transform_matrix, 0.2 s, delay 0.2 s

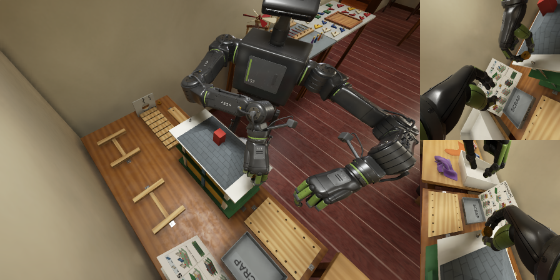R 526 141 347, 1 1 -100, 88 48 1, 22, tips 15 28 124, 24 65 125, 6 64 125, -10 43 56, -22 42 51. L 567 290 410, 30 -5 -95, -58 78 -23, 21, tips 15 -29 124, 24 -64 126, 7 -65 125, -10 -41 66, -22 -39 60. Base. Camera 851 114 939, -52 -24 -82, -47 88 4
right matrix: -0.482 0.876 0.009 0.526 0.876 0.482 0.013 0.141 0.008 0.014 -1.000 0.347; gripper: 0.022; thumb: 0.015 0.028 0.124; index: 0.024 0.065 0.125; middle: 0.006 0.064 0.125; ring: -0.010 0.043 0.056; little: -0.022 0.042 0.051
left matrix: -0.754 -0.584 0.303 0.567 -0.624 0.780 -0.049 0.290 -0.207 -0.226 -0.952 0.410; gripper: 0.021; thumb: 0.015 -0.029 0.124; index: 0.024 -0.064 0.126; middle: 0.007 -0.065 0.125; ring: -0.010 -0.041 0.066; little: -0.022 -0.039 0.060
base: 0.000 0.000 0.000

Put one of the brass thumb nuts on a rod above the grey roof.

right matrix: -0.474 0.880 -0.001 0.525 0.880 0.474 0.010 0.141 0.009 0.004 -1.000 0.329; gripper: 0.007; thumb: 0.015 0.040 0.121; index: 0.023 0.060 0.124; middle: 0.006 0.056 0.121; ring: -0.011 0.043 0.056; little: -0.021 0.041 0.052
left matrix: -0.753 -0.584 0.303 0.566 -0.624 0.780 -0.048 0.290 -0.208 -0.225 -0.952 0.410; thumb: 0.015 -0.028 0.124; index: 0.024 -0.065 0.126; little: -0.021 -0.039 0.059
